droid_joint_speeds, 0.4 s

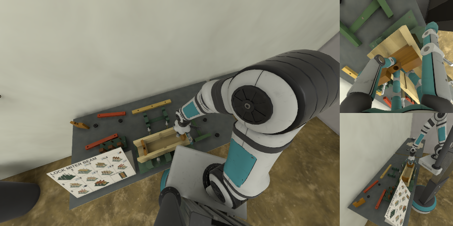R joints -43 15 143 -5 22 -81, 302 213 206, 3 -2 -100, -61 79 -3, 14, tips 0 -14 146, 95 -31 143, 9 13 146, -9 13 146, -89 -29 145. Torso joints 820. Base. Camera 5 208 949, 48 14 -86, 29 -96 0

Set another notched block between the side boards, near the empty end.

[0.00, 0.29, -0.04, -0.09, -0.24, 0.10, 0.92, 0.000, 0.000, 0.000, 0.000, 0.000, 0.000, 0.000, 0.000, 0.000, 0.000, 0.000, 0.000, 0.000, 0.000, 0.000, 0.000, 0.000, 0.000, 0.000]
